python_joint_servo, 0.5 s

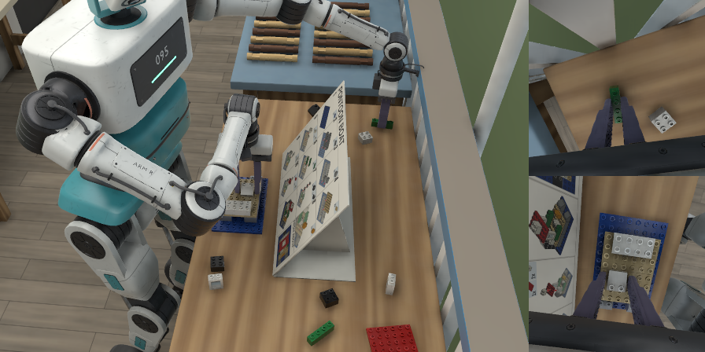R joints 59 -3 -92 98 -120 94 -7, 278 92 50, 0 0 -100, -96 -29 0, 39. L joints 70 48 -90 40 93 -70 -1, 536 519 19, 0 0 -100, 13 -99 0, 14. Torso joints 393. Base. Camera 692 -783 1067, -27 65 -71, 93 37 -1
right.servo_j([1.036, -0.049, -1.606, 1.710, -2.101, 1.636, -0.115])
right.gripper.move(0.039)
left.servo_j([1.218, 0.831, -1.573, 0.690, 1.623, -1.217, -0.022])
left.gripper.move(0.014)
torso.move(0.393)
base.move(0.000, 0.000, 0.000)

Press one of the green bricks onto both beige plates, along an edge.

right.servo_j([1.081, -0.008, -1.554, 1.784, -2.048, 1.688, -0.091])
left.servo_j([1.241, 0.944, -1.578, 0.898, 1.588, -1.233, 0.063])
left.gripper.move(0.000)
